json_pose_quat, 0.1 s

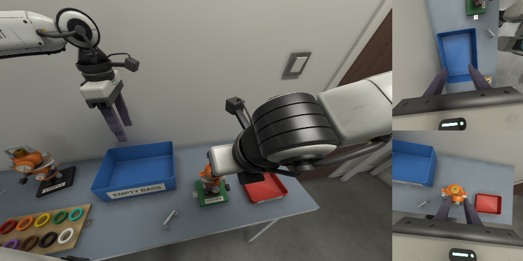R 377 -10 204, 38 16 -91, 40 -92 0, 39. L 419 319 257, 0 0 -100, -91 -41 0, 67. Base. Head 13 40. Camera 153 19 529, 75 17 -64, 23 -97 0
{"right": {"position": [0.377, -0.010, 0.204], "rotation": [0.041, -0.957, -0.201, -0.205], "gripper": 0.039}, "left": {"position": [0.419, 0.319, 0.257], "rotation": [0.001, -0.839, 0.545, 0.000], "gripper": 0.067}, "base": [0.000, 0.000, 0.000], "head": [0.230, 0.700]}

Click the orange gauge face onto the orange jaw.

{"right": {"position": [0.375, -0.009, 0.201], "rotation": [0.041, -0.958, -0.201, -0.203], "gripper": 0.027}, "left": {"position": [0.419, 0.320, 0.257]}}
